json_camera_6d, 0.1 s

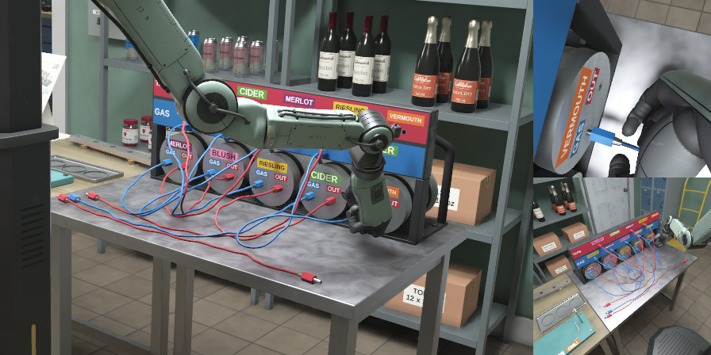R 196 84 1723, -37 32 87, 47 88 -12, 13, tips 21 33 128, 23 79 130, 8 52 88, -13 48 78. Base. Camera 558, 7 -96 -25
{"arm": {"position": [0.196, 0.084, 1.723], "rotation": [0.805, -0.362, 0.471, 0.466, 0.876, -0.124], "gripper": 0.013, "thumb": [0.021, 0.033, 0.128], "index": [0.023, 0.079, 0.130], "middle": [0.008, 0.052, 0.088], "ring": [-0.013, 0.048, 0.078]}, "base": [0.000, 0.000, 0.000]}

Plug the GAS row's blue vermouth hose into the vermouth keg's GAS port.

{"arm": {"position": [0.196, 0.084, 1.724], "rotation": [0.804, -0.360, 0.473, 0.464, 0.877, -0.123], "gripper": 0.012, "thumb": [0.022, 0.034, 0.128], "index": [0.024, 0.079, 0.130], "middle": [0.008, 0.052, 0.089], "ring": [-0.013, 0.048, 0.079]}, "base": [0.000, 0.000, 0.000]}
